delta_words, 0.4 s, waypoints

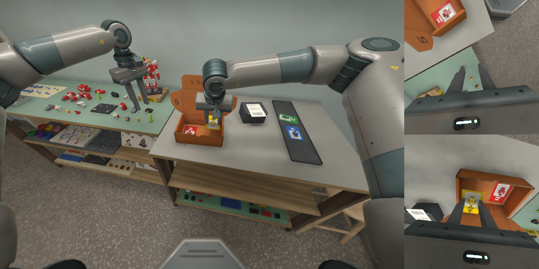R 50 392 476, 5 93 37, -99 0 13, 41. L -274 338 530, 0 100 0, -50 0 -86, 40. Base. Head 0 45. Camera 498, 0 71 70, 100 0 0

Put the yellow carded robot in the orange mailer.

R left 1 down 33 close 2 L right 0 B500500500
